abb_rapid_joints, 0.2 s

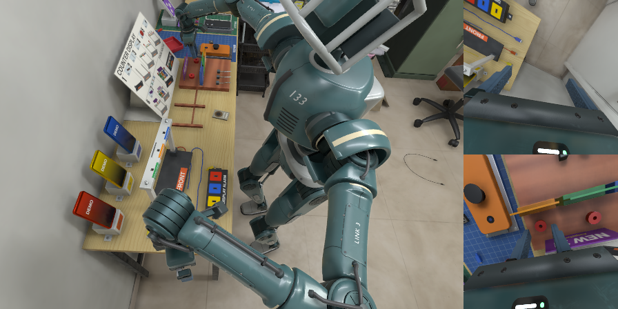R joints 66 81 -101 46 -71 74 -22, 268 -706 55, -18 7 -98, 29 96 1, 42. L joints 100 60 -85 102 98 -104 43, 444 307 313, -1 1 -100, 0 100 1, 110. Torso joints 466. Base. Camera 409 456 906, -18 -51 -84, -97 24 6
T_ROB_R: MoveAbsJ [66.0,81.1,-100.7,46.3,-71.2,73.8,-21.8], vmax, fine, tool0;
T_ROB_R: g_MoveTo 41.6;
T_ROB_L: MoveAbsJ [100.2,60.2,-84.5,101.8,97.9,-103.6,42.6], vmax, fine, tool0;
T_ROB_L: g_MoveTo 110.0;
Set_torso [465.6];
Set_base [0.0,0.0,0.0];

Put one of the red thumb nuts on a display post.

T_ROB_R: MoveAbsJ [62.7,78.7,-101.1,42.5,-67.1,72.1,-19.9], vmax, fine, tool0;
Set_base [-0.1,-0.1,0.0];
